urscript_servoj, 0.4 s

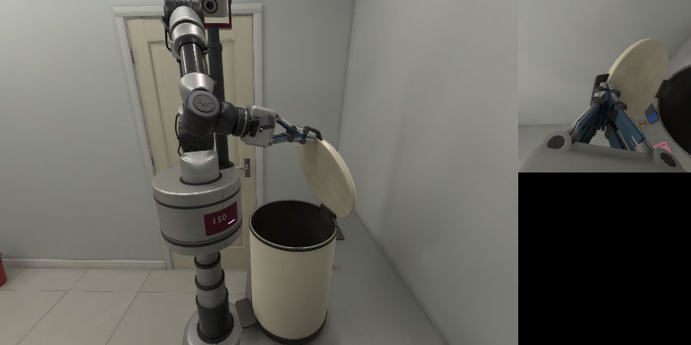R joints 26 13 125 79 80 -47, 458 71 1487, 40 88 -26, -11 -23 -97, 0. Torso joints 351. Camera 797 -403 1614, -68 63 -37, 68 73 -1
servoj([0.4456, 0.2237, 2.1856, 1.3797, 1.3904, -0.8200])
rq_move(255)
set_torso([0.351])

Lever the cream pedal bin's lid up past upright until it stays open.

servoj([0.2731, 0.2127, 2.1600, 1.5053, 1.2875, -0.7735])
rq_move(254)
